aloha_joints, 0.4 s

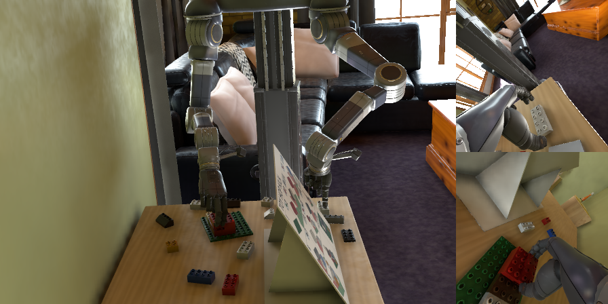R joints 22 14 -41 81 7 -54 -8, 520 -102 54, 5 -11 -99, 90 43 0, 57, tips 15 10 125, 24 83 125, 6 83 125, -10 43 56, -22 42 51. L joints 39 60 -110 69 94 -89 -137, 350 194 46, -1 -1 -100, 99 16 -1, 76, tips 15 -1 124, 24 -92 125, 7 -92 125, -10 -40 66, -22 -39 60. Torso joints 649. Base. Camera 2009 310 777, -92 -22 -32, -21 97 -8
[0.683, 1.039, -1.919, 1.199, 1.635, -1.548, -2.390, 0.79, 0.015, -0.001, 0.124, 0.024, -0.092, 0.125, 0.007, -0.092, 0.125, -0.010, -0.040, 0.066, -0.022, -0.039, 0.060, 0.378, 0.243, -0.724, 1.411, 0.122, -0.936, -0.139, 0.60, 0.015, 0.010, 0.125, 0.024, 0.083, 0.125, 0.006, 0.083, 0.125, -0.010, 0.043, 0.056, -0.022, 0.042, 0.051, 0.649, 0.000, 0.000, 0.000]

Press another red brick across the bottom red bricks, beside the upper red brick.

[0.683, 1.039, -1.918, 1.198, 1.635, -1.548, -2.390, 0.79, 0.015, -0.001, 0.124, 0.024, -0.092, 0.125, 0.007, -0.092, 0.125, -0.010, -0.040, 0.065, -0.021, -0.039, 0.059, 0.379, 0.242, -0.722, 1.400, 0.124, -0.924, -0.143, 0.44, 0.018, 0.046, 0.117, 0.022, 0.064, 0.123, 0.006, 0.064, 0.121, -0.010, 0.043, 0.056, -0.022, 0.042, 0.051, 0.649, 0.000, 0.000, 0.001]
